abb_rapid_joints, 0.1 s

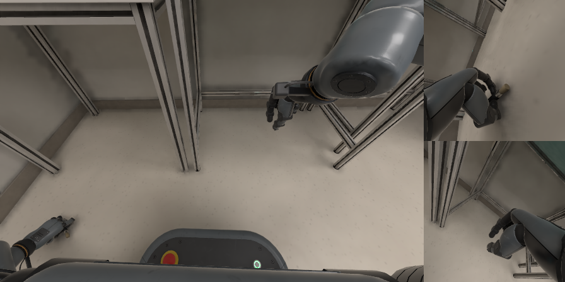R joints 89 96 -62 132 -93 74 -122, 431 -151 511, 0 0 -100, 100 7 0, 3, tips 17 33 124, 25 60 124, 6 44 75, -13 41 67. L joints -14 27 50 58 84 -61 -120, 258 665 2, 32 30 -90, -88 46 -16, 3, tips 17 -32 106, 25 -58 108, 6 -44 65, -13 -42 58. Torso joints 35. Base. Head 2 50. Camera 127 2 786, 64 2 -77, 3 -100 0
T_ROB_R: MoveAbsJ [88.5,96.1,-61.7,132.2,-92.6,73.9,-122.5], vmax, fine, tool0;
T_ROB_R: g_MoveTo 2.7;
T_ROB_R: Set_thumb [16.8,32.7,123.7];
T_ROB_R: Set_index [24.7,60.2,124.5];
T_ROB_R: Set_middle [5.6,43.6,74.9];
T_ROB_R: Set_ring [-13.1,40.5,66.9];
T_ROB_L: MoveAbsJ [-13.8,27.4,50.0,58.2,83.8,-61.2,-119.7], vmax, fine, tool0;
T_ROB_L: g_MoveTo 3.3;
T_ROB_L: Set_thumb [16.9,-31.6,106.3];
T_ROB_L: Set_index [25.0,-58.4,108.3];
T_ROB_L: Set_middle [5.6,-44.3,64.9];
T_ROB_L: Set_ring [-13.4,-41.6,58.4];
Set_torso [35.3];
Set_base [0.0,0.0,0.0];
Set_head [1.9,50.0];

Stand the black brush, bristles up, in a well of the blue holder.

T_ROB_R: g_MoveTo 2.6;
T_ROB_R: Set_thumb [16.9,32.8,124.0];
T_ROB_R: Set_index [24.8,60.2,124.5];
T_ROB_R: Set_middle [5.6,43.4,74.8];
T_ROB_R: Set_ring [-13.1,40.6,66.9];
T_ROB_L: MoveAbsJ [-14.1,27.2,50.0,59.0,83.8,-61.3,-119.2], vmax, fine, tool0;
T_ROB_L: g_MoveTo 0.1;
T_ROB_L: Set_thumb [17.4,-33.3,106.0];
T_ROB_L: Set_index [25.1,-55.2,107.9];
T_ROB_L: Set_ring [-13.2,-41.3,58.5];
